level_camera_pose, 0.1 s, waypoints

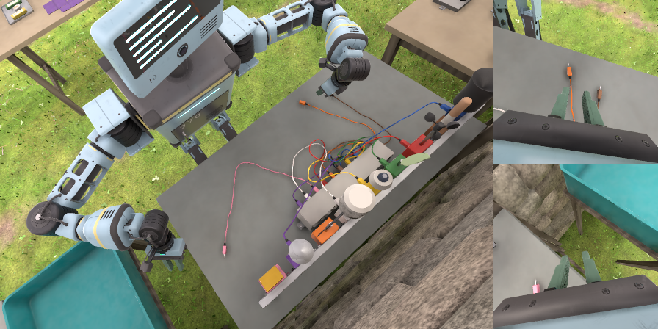R -378 864 26, 0 87 -50, -100 0 0, 26. L 174 837 676, -33 87 37, 74 0 67, 26. Base. Camera 972, -14 90 40, 99 16 0
R406716256500587450400500500026 L543709419467587537574500567026 B500500500

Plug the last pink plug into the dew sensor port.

R406716256500587451400500501026 L543709419466586537573499568026 B500522500
